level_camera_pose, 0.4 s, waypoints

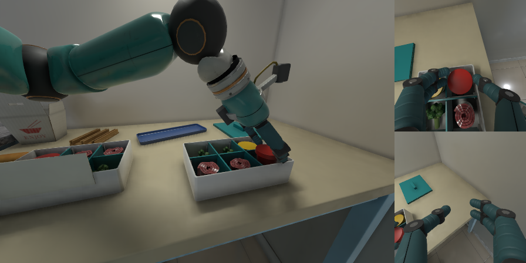R 346 22 191, 29 56 77, 93 1 -36, 36, tips 0 -27 145, 12 26 147, -12 26 146. L 147 121 246, 62 76 18, 11 15 -98, 45, tips 0 32 146, 12 -27 146, -12 -32 147. Base. Head 32 20. Camera 195, 0 35 94, 100 0 0
R587506298529556577593501464036t500500500i500500500m500500500 L537530311562576518511515402045t500500500i500500500m500500500 B500500500 E500500

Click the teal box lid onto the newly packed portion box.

Rt500499500 L537530311562576518511515402051t500502500i500494501m500498500
